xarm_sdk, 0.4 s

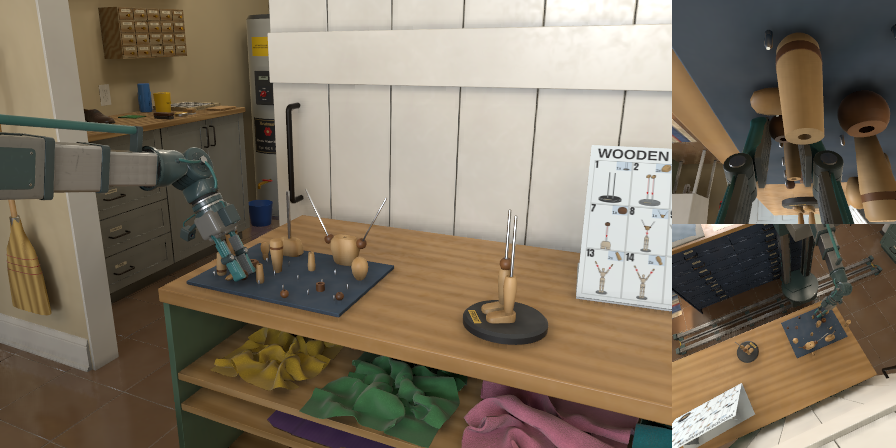R 662 -193 31, 0 -50 -87, 100 0 0, 20. Base. Camera -230 -880 474, 84 45 -30, 46 -89 -2
arm.set_servo_cartesian([662.3, -192.6, 30.8, -179.9, 30.1, 90.1])
arm.set_gripper_position(177)
base.move(0.0, 0.0, 0.0)

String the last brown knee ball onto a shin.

arm.set_servo_cartesian([663.3, -217.2, 81.0, -178.2, 26.9, 99.8])
arm.set_gripper_position(2)
base.move(0.0, -0.1, 0.0)
